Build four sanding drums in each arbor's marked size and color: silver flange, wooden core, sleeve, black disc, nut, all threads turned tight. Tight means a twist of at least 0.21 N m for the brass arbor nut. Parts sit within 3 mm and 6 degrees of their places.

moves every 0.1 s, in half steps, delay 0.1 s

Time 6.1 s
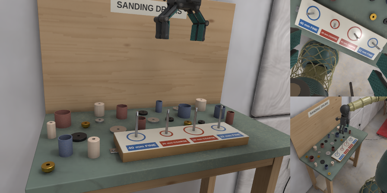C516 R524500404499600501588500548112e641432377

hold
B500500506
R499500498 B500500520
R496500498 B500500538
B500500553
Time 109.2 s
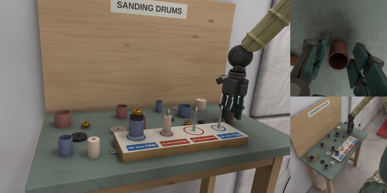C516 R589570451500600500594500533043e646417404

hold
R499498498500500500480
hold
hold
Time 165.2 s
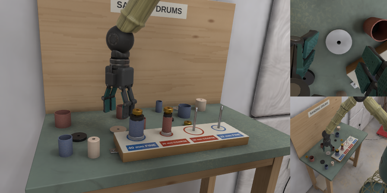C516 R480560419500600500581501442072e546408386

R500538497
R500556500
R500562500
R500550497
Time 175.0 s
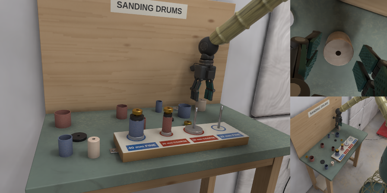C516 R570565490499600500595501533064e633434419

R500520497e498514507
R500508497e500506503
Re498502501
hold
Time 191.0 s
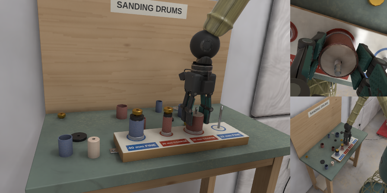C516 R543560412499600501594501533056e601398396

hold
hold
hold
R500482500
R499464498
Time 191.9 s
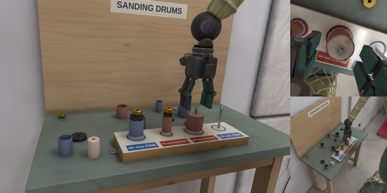C516 R540544411499600501594501533066e612392390

R408470493
R397498491e422510512
R396512490e411520518
R397516491e409522514
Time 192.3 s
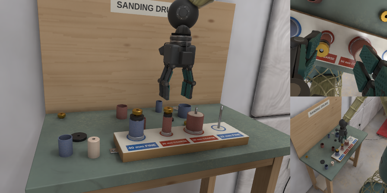C516 R519541409500600501594500533066e597393390

R397516491e411524511
R395516488e411526508
R396516490e412528505
R396516490e414530504
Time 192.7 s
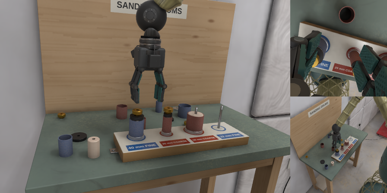C516 R497544407500600500595500533066e577398392

R394516491e417534501
R396516490e420536499
R396516490e422538498
R397516491e422538495
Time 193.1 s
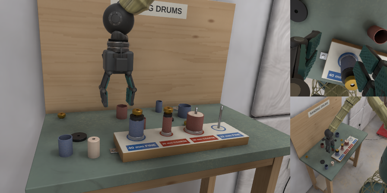C516 R474547405500600500594500533066e559406391

R398520493e422542495
R402526492e424546494
R422538492e433546497
R445546493e447544499
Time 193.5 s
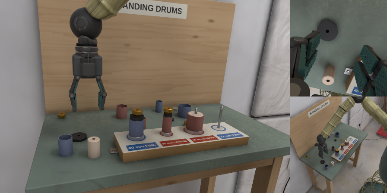C516 R454553403500600500594500533066e543416390

R470540497
R490528500
R500512503
R502504499
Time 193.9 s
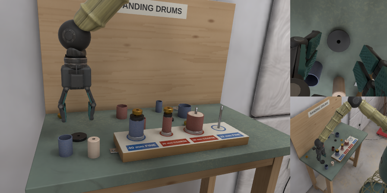C516 R450559403499600500595500533066e538420390

hold
hold
R500518500
R500538500
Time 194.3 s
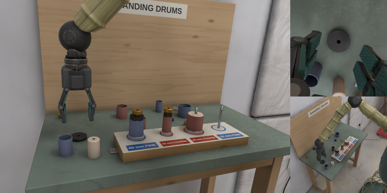C516 R450559403499600500594501533066e538420390

R500556500
R500562500e477536509
R502552499e480534510
R500530500
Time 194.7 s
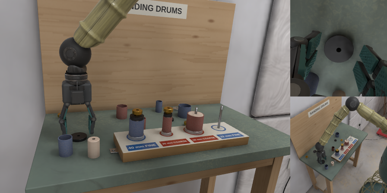C516 R450573403499600500594500533066e532428392

R500512500
hold
hold
R500500500500500500476
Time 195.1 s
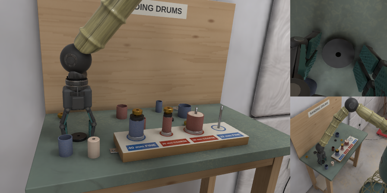C516 R450574403499600500594501533066e532429392

hold
hold
hold
R499496498
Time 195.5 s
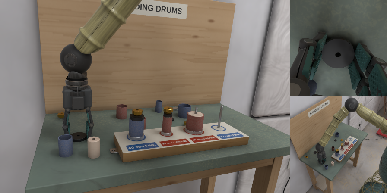C516 R450575403499600500594501533049e532429392

R499482498
R502464499500500500490
R517438503
R534420505e554444500
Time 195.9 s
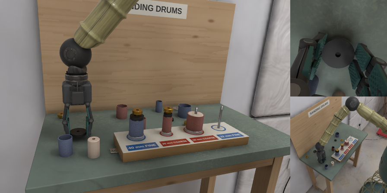C516 R451567403499600501595501533049e535424391

R561424510e572440507
R585444515e580444508
R600462518e584450510
R602472517e583458511
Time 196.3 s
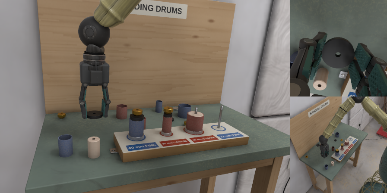C516 R468554406498600501594501533049e552411392

R605474518e583460509
R605474518e585464507
R606476519e588466505
R605476518e588470502
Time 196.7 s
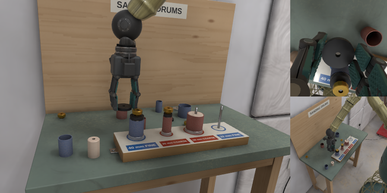C516 R491549410498600501594501533049e571403394

R602476517e590472501
R603474519e593474499
R605476518e594476496
R606476519e598480492
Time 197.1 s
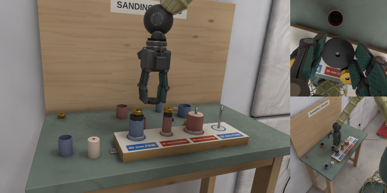C516 R513543414498600500594501533049e592397394

R606476519e599482490
R602480517e598486488
R591492516e579494489
R574508513e555500494
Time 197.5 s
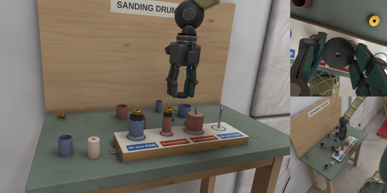C516 R533540417498600500594502533049e609394392

R544518510
R518522504
R503514500
hold
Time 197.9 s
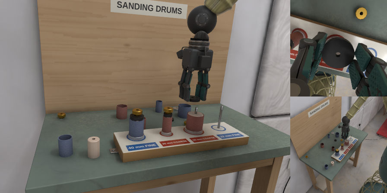C516 R541543419499600500594501533049e615395392

hold
hold
R505502486
R509506471
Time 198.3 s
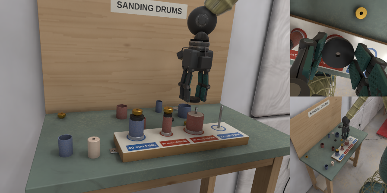C516 R541544418499600500595501533049e615395392

R511510465
R509512469
R505514484e494502502
R502516496e494508509
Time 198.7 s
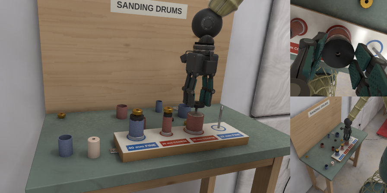C516 R543546412499600501595500533049e613393390

R502522499e487510512
R500528500
R500524500
R500516500
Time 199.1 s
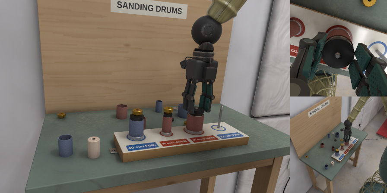C516 R543551412499600500595501533049e609395393

R500508500
R500504500
hold
hold
R500502500500500500514
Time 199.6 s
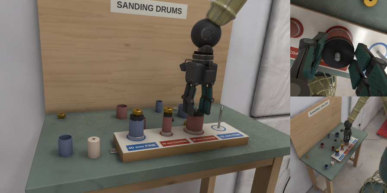C516 R543552412499600501595500533049e608395393

hold
hold
hold
hold
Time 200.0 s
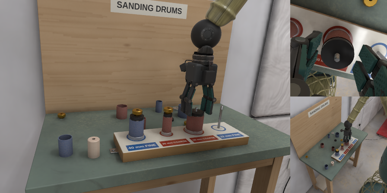C516 R543553412500600500595500533063e607395393

hold
hold
R497482500
R493464500500500500481
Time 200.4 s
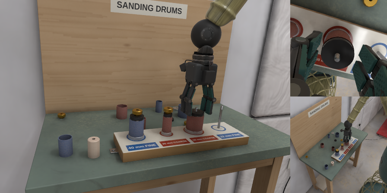C516 R543551412499600500595500533063e608395392

R470448507e523492491
R441446514e503498498
R411466523e463508510
R398496527e431520524
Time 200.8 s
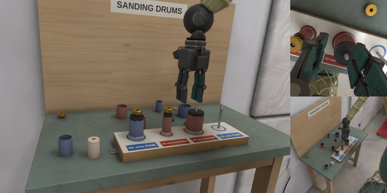C516 R532541415499600501595500533044e608394392

R391510527e417528529
R394514528e417532526
R394514528e418536523
R393514526e421538521
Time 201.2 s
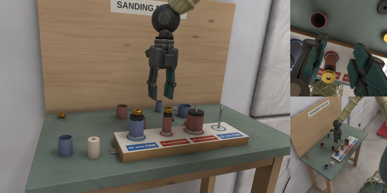C516 R509544421500600500595500533044e590401397

R391514527e420540519
R391514527e420540516
R394512528e421542513
R394514528e421546511
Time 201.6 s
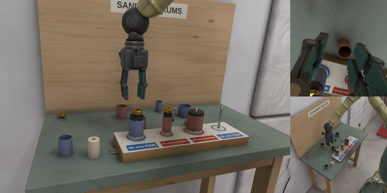C516 R485546427500600500595500533044e572410401

R394514528e423550509
R394514528e423554507
R394514528e422556502
R391514527e421560501
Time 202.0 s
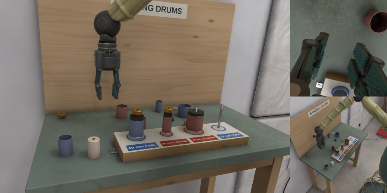C516 R462549433500600500595500533044e555422402

R392514529e422562498
R392514529e421568493
R394514528e423572489
R396514527e422578488
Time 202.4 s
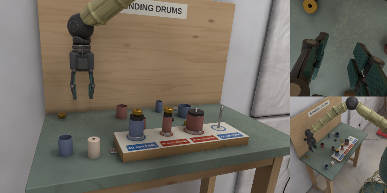C516 R439552439500600500595500533044e537437401

R408518523e429576485
R424524521e438572483
R453524514e460552490
R478522507e482530496
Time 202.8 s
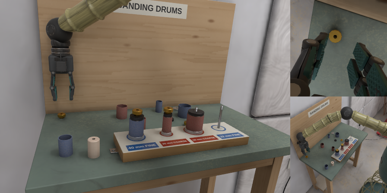C516 R422556443500600500595500533044e524452398

R494512502
hold
R500500500
hold
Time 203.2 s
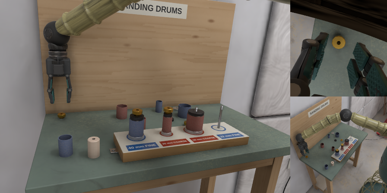C516 R422558443499600500595501533044e523454398

R500504500
R500518500
R502536499
R500554497
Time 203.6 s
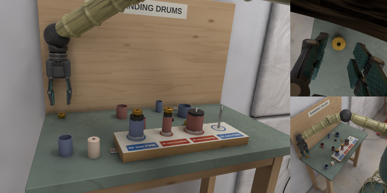C516 R422562443499600500595501533044e522456398

R500564497
R502552499
R503532500
R502514499
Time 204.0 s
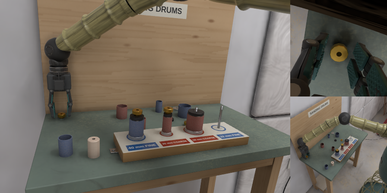C516 R422573443499600500595500533044e520462399

hold
hold
hold
R500498500500500500472
hold
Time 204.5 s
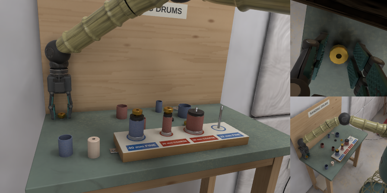C516 R422574443499600500595501533044e520463399

hold
hold
hold
hold
R502492499
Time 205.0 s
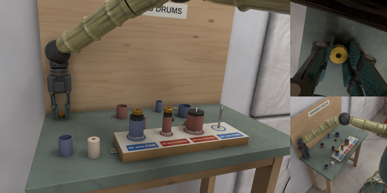C516 R422573443499600500595501533026e520463399

R504476499
R522462493500496500500e527458510
R555456484500488500500e554430520
R583458479500478500500e572414524
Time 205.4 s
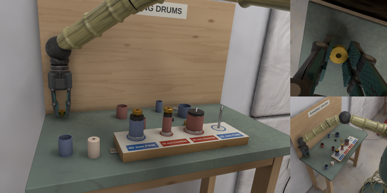C516 R425568442499600501594501535026e526454401

R597464474499472498500e580418525
R600472471499468498500
R600476471499466498500
R602476473499466498500
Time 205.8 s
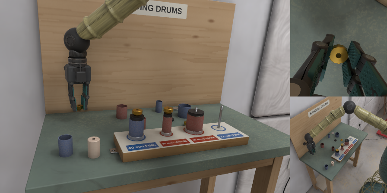C516 R446561437499600501584500554026e544436405

R600474471499468498500e587448518
R600474471499466498500
R602474473499466498500
R600474474499466498500
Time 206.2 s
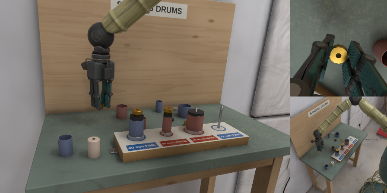C516 R467556431499600501568500573026e563424408

R602476473499466498500e594464510
R600476471499468498500e596470509
R599476472499468498500e595472505
R600476474499466498500e598476502
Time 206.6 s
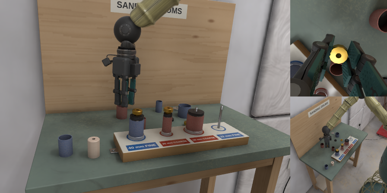C516 R487552426498600501551500586026e579418409

R602476473499466498500e603480499
R600476471500468497500e604484496
R599476472500466497500
R599474472499466498500
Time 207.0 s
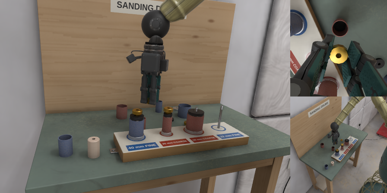C516 R511546419498600501525499597026e607413409

R600476474499468498500
R594478476500470497500e609502487
R581484478500474497500
R560496484499480498500
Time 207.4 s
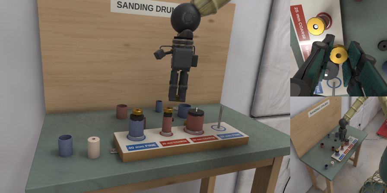C516 R532541413498600501502499600026e631413406

R535508490499486498500
R515512497
hold
R500500500
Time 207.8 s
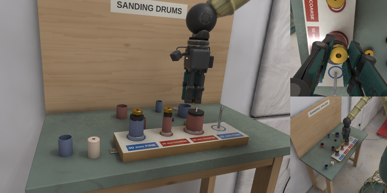C516 R538543412499600500494500600026e635414406

hold
hold
R514504499
R526508498
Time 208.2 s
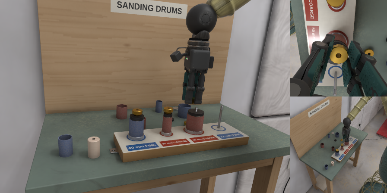C516 R539543412499600500494500600026e636414405

R526510498
R516514498
R504516499e500510507
R500514500
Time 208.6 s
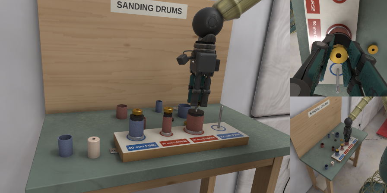C516 R544546412499600500494500600026e639416406

R500512500
R499510498
R499506498
hold
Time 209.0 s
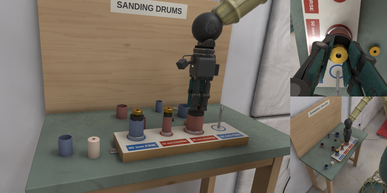C516 R543548412499600500494500600026e638416406

hold
R500504500500544500500e482484493
R500504500500588500500e465464483
R500504500500608497500e453454477
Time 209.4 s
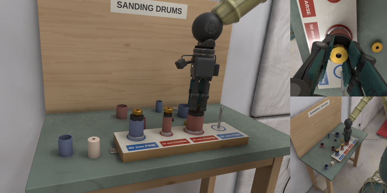C516 R543548412499600500525500597025e635412405

R500504500499608498500
R500502500499608498500e443450470
R500502500500608497500e436448467
R500502500500610497500
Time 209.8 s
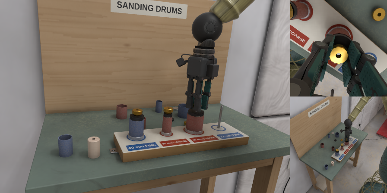C516 R543548412499600500587501549025e623402398

R500502500500610500500e426448460
R500502500502608499500e423452459
R502502499500608497500
R500502500499608498500
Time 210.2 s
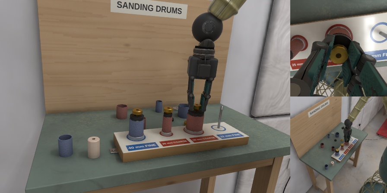C516 R543548412499600500596501471025e608392390

R500502500500608497500e416466453
R500502500500608497500
R502502499500608497500
R502502499500608497500e422480458
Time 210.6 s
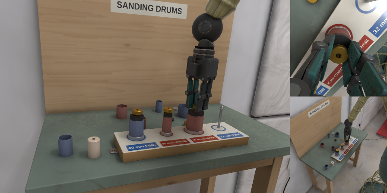C516 R543548412499600500554501416025e596387382

R500502500500608497500
R502502499499608498500
R500502500499608498500
R500502500499606498500e438496466
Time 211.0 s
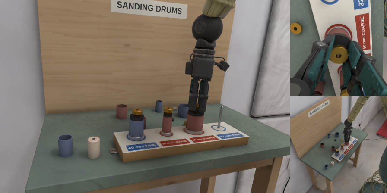C516 R543548412499600500467500406025e577383372

R500500500500600497500
R500500500500562497500
R500500500499522498500
R503500500500504500500
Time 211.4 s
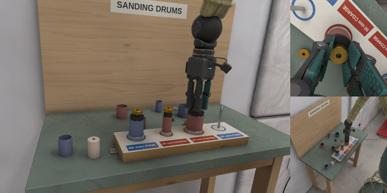C516 R543548412499600500427500432025e569383367

hold
hold
R500502500500500500515
Re504500505
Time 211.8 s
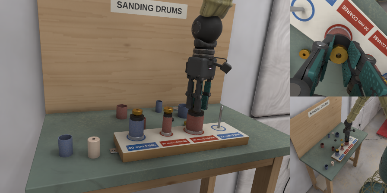C516 R543549412499600500427500432029e569383367

R500500500
hold
R500498497500492500500
R500500500500456500500
